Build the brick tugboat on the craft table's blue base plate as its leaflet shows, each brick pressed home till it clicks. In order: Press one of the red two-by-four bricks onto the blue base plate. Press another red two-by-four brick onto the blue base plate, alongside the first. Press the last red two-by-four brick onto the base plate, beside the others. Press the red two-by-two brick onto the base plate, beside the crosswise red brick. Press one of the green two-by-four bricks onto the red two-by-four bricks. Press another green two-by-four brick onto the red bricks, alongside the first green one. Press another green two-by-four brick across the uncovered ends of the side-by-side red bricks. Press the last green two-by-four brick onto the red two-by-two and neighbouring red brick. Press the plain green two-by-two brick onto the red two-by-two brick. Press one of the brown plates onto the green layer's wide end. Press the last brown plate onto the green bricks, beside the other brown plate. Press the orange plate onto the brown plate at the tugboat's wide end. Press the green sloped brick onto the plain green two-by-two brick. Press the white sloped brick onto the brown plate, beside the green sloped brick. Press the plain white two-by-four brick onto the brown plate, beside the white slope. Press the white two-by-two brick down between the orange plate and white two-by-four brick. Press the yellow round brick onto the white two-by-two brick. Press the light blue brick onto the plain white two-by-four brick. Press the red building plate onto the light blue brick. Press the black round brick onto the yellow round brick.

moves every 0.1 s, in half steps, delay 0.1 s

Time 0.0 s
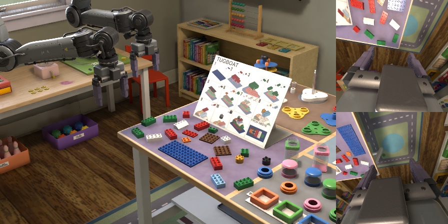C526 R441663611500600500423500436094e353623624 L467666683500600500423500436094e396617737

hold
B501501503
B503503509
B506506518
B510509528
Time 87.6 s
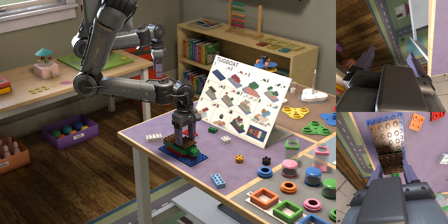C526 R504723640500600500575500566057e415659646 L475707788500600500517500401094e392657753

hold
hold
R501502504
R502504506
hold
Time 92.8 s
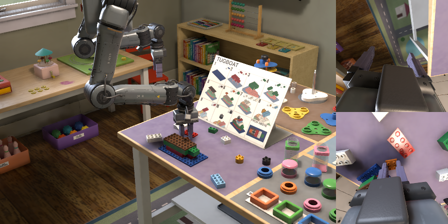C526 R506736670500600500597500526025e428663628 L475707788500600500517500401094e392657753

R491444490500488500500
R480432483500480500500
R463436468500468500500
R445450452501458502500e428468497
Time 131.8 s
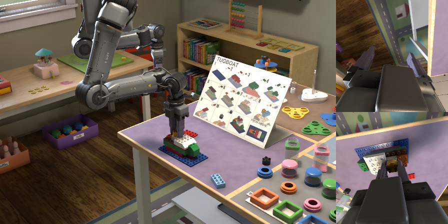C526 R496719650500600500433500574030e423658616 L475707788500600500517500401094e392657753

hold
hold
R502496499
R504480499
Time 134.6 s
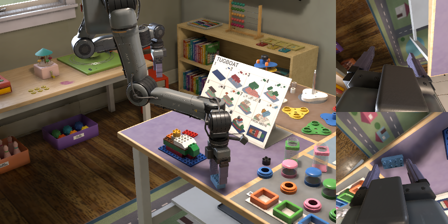C526 R532733590500600500471500596076e467666640 L475707787500600500517500401094e392657753

R498520501500500500460
R499510498500500500460
R502504499500500500460
R501502502500502500460
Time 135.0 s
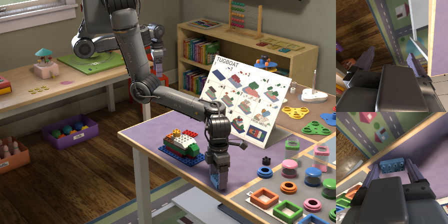C526 R532737590500600500471500596070e469665642 L475707788500600500517500401094e392657753

R500500500500502500490
R500500500500500500490
R500498500500498500490
R497484503500494500500
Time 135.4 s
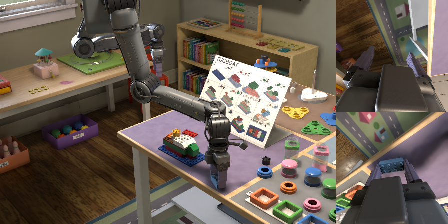C526 R532737590500600500472499596063e469665642 L475707788500600500517500401094e392657753

R494468508500486500500
R490460516500472500500
R485458526500458500500
R478462538500448500500
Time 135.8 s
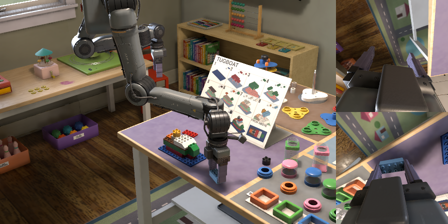C526 R531729593500600500457500590063e459667636 L475707788500600500517500401094e392657753

R474466546500444500500
R472470552502442499500
R469472556502442499500
R466476561500442500500
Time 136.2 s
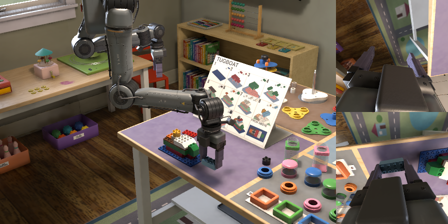C526 R525722603500600500423500564063e444666634 L475707788500600500517500401094e392657753

R463478564500442500500
R464482566502442501500
R464484566502442501500
R464486566500442500500
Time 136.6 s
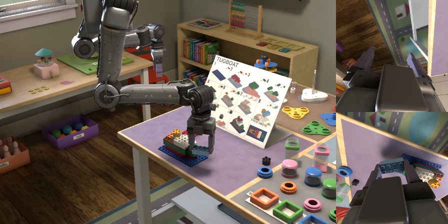C526 R517717618500600500403500524063e431664632 L475707788500600500517500401094e392657753

R463490564500442500500
R464494561500442500500
R468496558502442499500
R470498553502442499500
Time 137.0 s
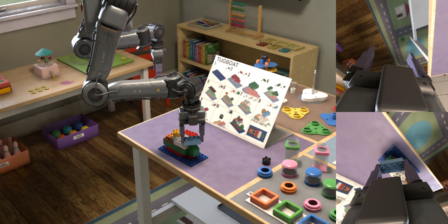C526 R509715632500600499402500479063e421661630 L475707788500600500517500401094e392657753

R475500547500442500500
R480502537500450500500
R484506530501460502500
R488508522501474502500
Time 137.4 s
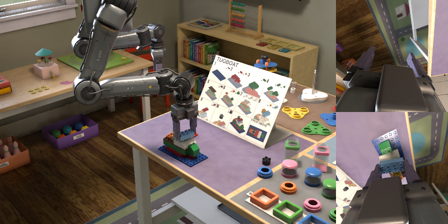C526 R504716641500600500418500442063e416658628 L475707787500600500517500401094e392657753

R493508512500484500500
R497506505502492499500
R499502502
hold
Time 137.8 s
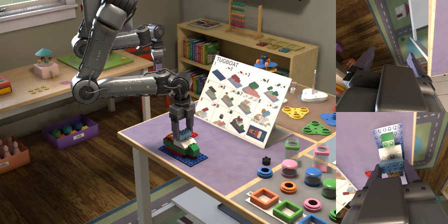C526 R502717644500600501425500434063e415658630 L475707788500600500517500401094e392657753

hold
R498502501
R494506502500498500500
R496506501
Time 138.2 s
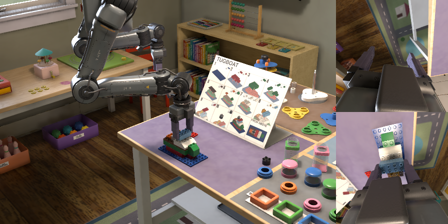C526 R502717644500600501425500434063e414658630 L475707788500600500517500401094e392657753

R498506501
R500508500
R500510500
R500518500
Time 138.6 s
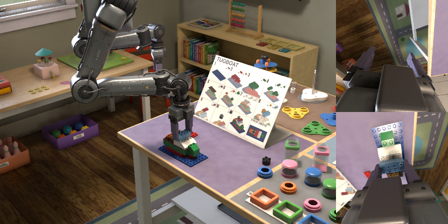C526 R502718644500600501426500433063e414658630 L475707788500600500517500401094e392657753

R500526500
hold
R500518500
hold
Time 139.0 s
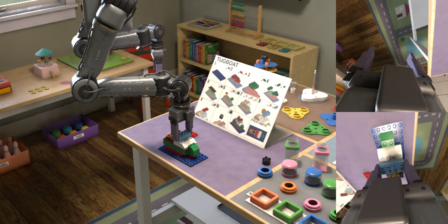C526 R502720644500600501426500433063e414658632 L475707787500600500517500401094e392657753

hold
R500508500
R500502500499500498510
R500500500
R500500500500500500500
